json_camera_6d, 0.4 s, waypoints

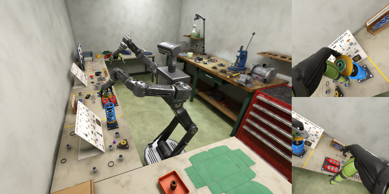R -268 -319 1325, 0 86 52, -99 8 -13, 96, tips 15 -13 123, 24 106 124, 6 106 125, -10 41 66, -22 39 60. L -325 -16 1186, 0 86 51, 94 -17 29, 82, tips 15 2 126, 24 -95 127, 6 -94 125, -10 -43 56, -22 -42 51. Base. Camera 929, 0 -86 -51
{"right": {"position": [-0.268, -0.319, 1.325], "rotation": [0.153, 0.509, -0.847, -0.988, 0.081, -0.130], "gripper": 0.096, "thumb": [0.015, -0.013, 0.123], "index": [0.024, 0.106, 0.124], "middle": [0.006, 0.106, 0.125], "ring": [-0.010, 0.041, 0.066], "little": [-0.022, 0.039, 0.060]}, "left": {"position": [-0.325, -0.016, 1.186], "rotation": [-0.338, -0.477, 0.812, 0.941, -0.170, 0.291], "gripper": 0.082, "thumb": [0.015, 0.002, 0.126], "index": [0.024, -0.095, 0.127], "middle": [0.006, -0.094, 0.125], "ring": [-0.010, -0.043, 0.056], "little": [-0.022, -0.042, 0.051]}, "base": [0.000, 0.000, 0.000]}

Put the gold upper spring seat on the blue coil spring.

{"right": {"position": [-0.267, -0.319, 1.324], "rotation": [0.153, 0.510, -0.846, -0.988, 0.081, -0.130], "gripper": 0.096, "thumb": [0.015, -0.013, 0.123], "index": [0.024, 0.106, 0.124], "middle": [0.006, 0.106, 0.125], "ring": [-0.010, 0.041, 0.066], "little": [-0.021, 0.039, 0.060]}, "left": {"position": [-0.325, -0.008, 1.190], "rotation": [-0.337, -0.477, 0.812, 0.941, -0.170, 0.291], "gripper": 0.067, "thumb": [0.015, -0.036, 0.125], "index": [0.023, -0.081, 0.130], "middle": [0.006, -0.071, 0.122], "ring": [-0.010, -0.043, 0.056], "little": [-0.021, -0.041, 0.052]}, "base": [0.000, 0.000, 0.000]}
